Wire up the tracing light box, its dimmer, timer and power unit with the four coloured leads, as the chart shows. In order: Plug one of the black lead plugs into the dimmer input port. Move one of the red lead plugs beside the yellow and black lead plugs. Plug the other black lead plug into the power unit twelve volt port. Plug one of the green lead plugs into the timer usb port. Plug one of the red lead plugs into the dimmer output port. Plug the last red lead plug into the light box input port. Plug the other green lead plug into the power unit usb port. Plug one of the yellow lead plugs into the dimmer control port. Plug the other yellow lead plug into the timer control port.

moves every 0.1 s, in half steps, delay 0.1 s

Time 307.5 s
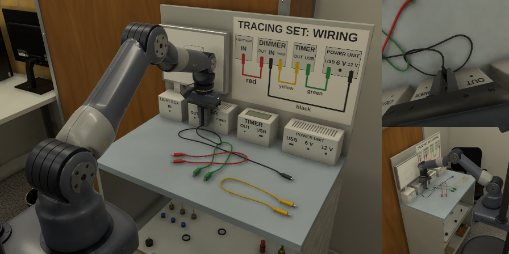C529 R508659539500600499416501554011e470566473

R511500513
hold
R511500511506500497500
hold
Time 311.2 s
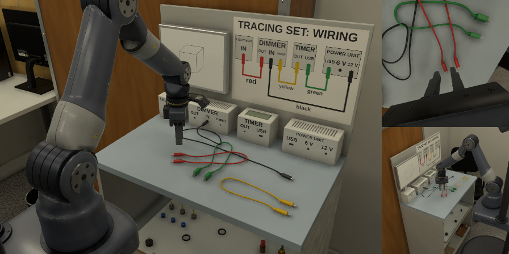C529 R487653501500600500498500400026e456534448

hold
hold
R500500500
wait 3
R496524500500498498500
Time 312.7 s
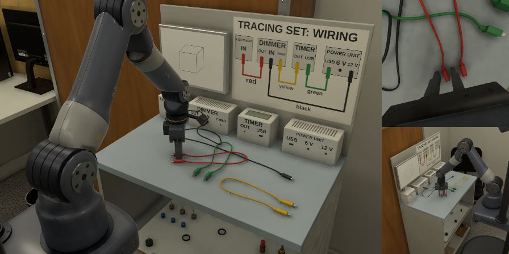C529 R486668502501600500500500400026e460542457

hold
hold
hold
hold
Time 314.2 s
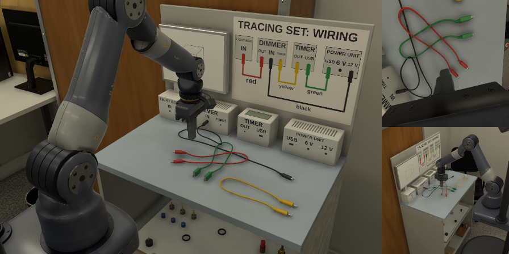C529 R502648501501600500434500424000e462536447

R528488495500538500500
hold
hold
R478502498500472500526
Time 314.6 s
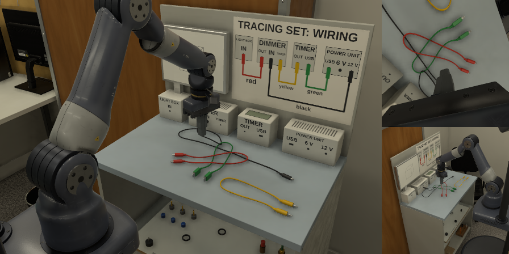C529 R505647501500600500423500437000e464536447

R456508499500442500500
R436516499500418500500
R425522498500404500500
R437520499500418500500
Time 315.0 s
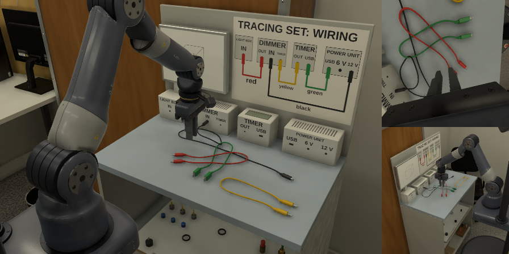C529 R492650501500600500469500405026e458535447

R460516498500444500500
R480510498500470500500
R494502497
hold
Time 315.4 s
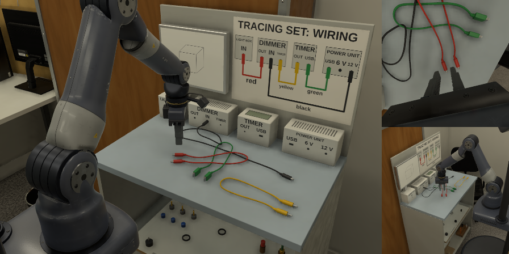C529 R487653501501600499495499400026e456534448

hold
R500524502
R498550504
R498560504500500502500
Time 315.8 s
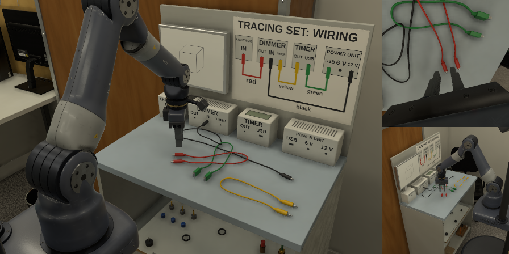C529 R487658501501600499495499400026e458537451

R500554502
R500538500
R500524498
R500510498
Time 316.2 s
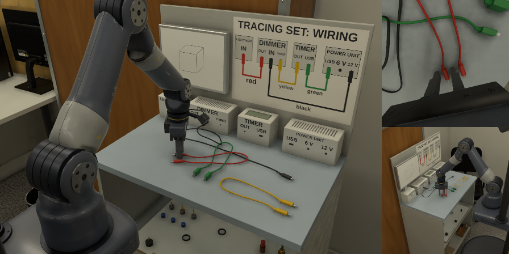C529 R487667502500600500495500400026e461541456

R500504498
R500500498500500500474
R500500498
hold
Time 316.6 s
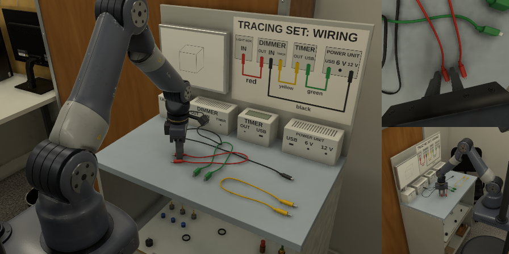C529 R487668502500600500495500400015e461542457

hold
hold
hold
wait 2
R500476498
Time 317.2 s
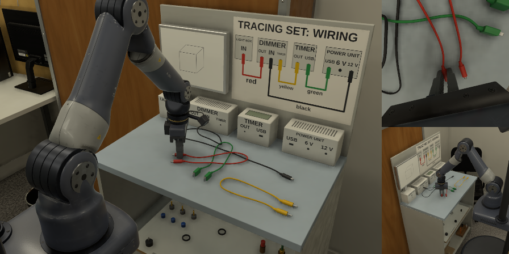C529 R487668502500600500495500400011e461542457

R502450498500504500500
R516432498502522500500
R534430498500544500500
R556440496500572500500
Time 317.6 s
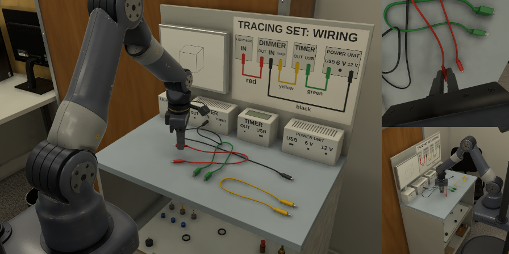C529 R490655502500600500478500402011e459536450

R574456494500592500500
R580464491500602500500
R578468492498604500500
R579470485498604500500
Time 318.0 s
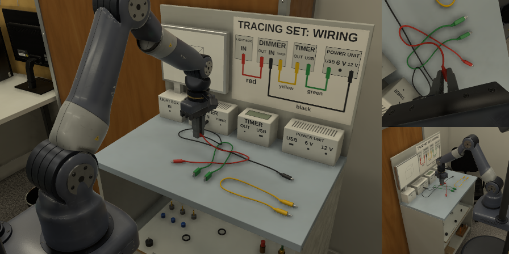C529 R507646500500600500418500443011e464537447

R578476477500604500500
R577484468500604498500
R576492460498604498500
R577502449498604500500
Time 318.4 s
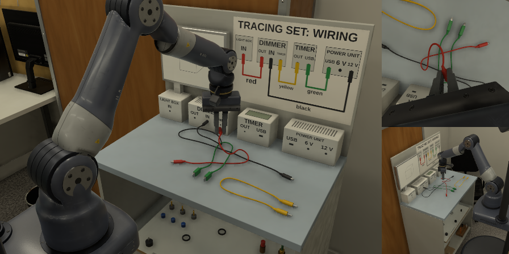C529 R524643494500600500402500517011e472539444

R574508440500604500500
R573514434500604500500
R573516430500602498500
R573520430500600498500
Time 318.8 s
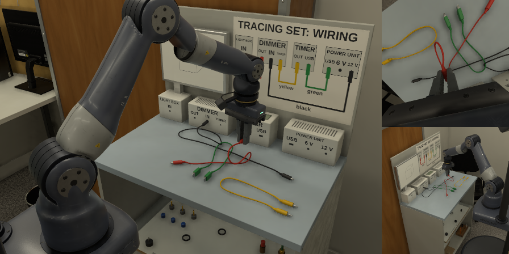C529 R540646480500600500442500581011e481542439

R571524430500594500500
R567526432498584500500
R565530433498578500500
R563532435500572498500
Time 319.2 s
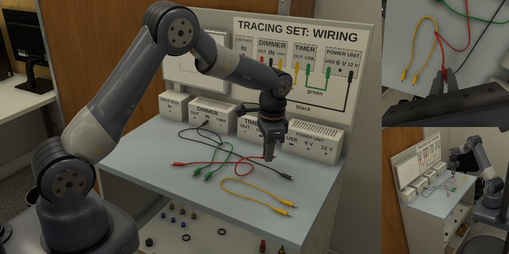C529 R555652465499600500504500600011e491548433

R563534435500568498500
R560536437500562498500
R552540444500552500500
R532542464500534500500
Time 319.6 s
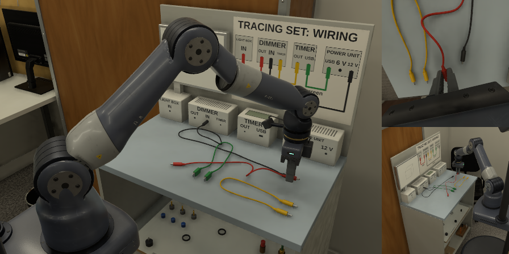C529 R568660452499600500549500587011e500556428

R512540485500514498500
R502530498
R498522498
R498510500500500500500
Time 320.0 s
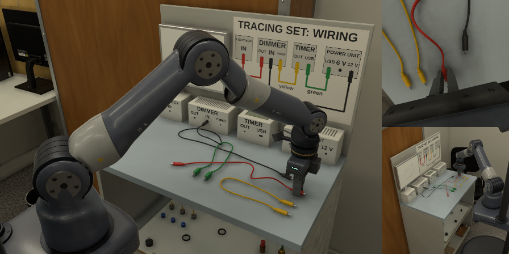C529 R570668450500600500554500584011e503560428

hold
R498500500
hold
R498500500500500500515
hold
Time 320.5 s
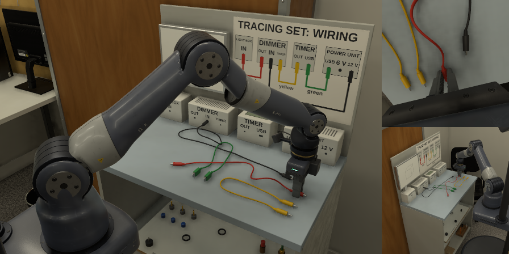C529 R570668450500600500555500584017e503560428

hold
hold
R498496498
R498476500
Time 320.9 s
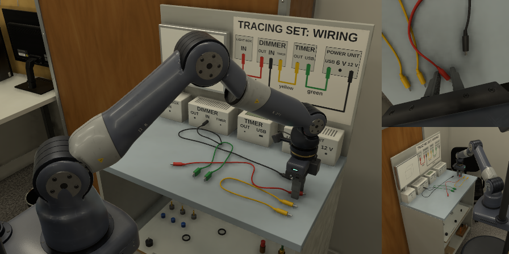C529 R570668450500600500555500584026e503560428

R495452509498504498500
R488442540493510489500
R481446568486516481500
R477460583483522478500
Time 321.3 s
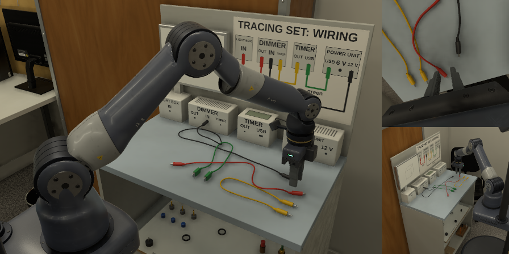C529 R568657458507600494560500580026e497554433

R476476579484522480500
R481488562486516483500
R488494541489510489500
R494498519
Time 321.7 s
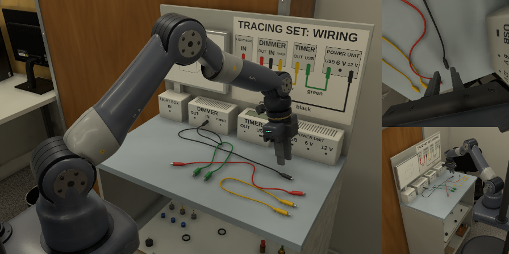C529 R564654472518597482570500571026e492554443

hold
R498498498
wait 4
R498498498
hold
hold
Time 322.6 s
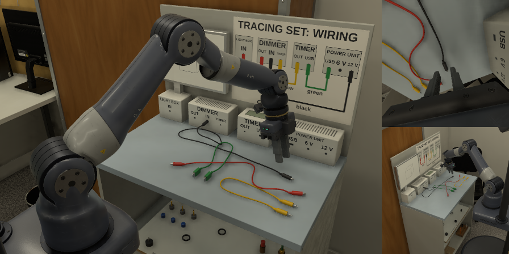C529 R564654473518597481570501571026e491554443

R501522494
R507546487
R508554485
R509546487500500498500
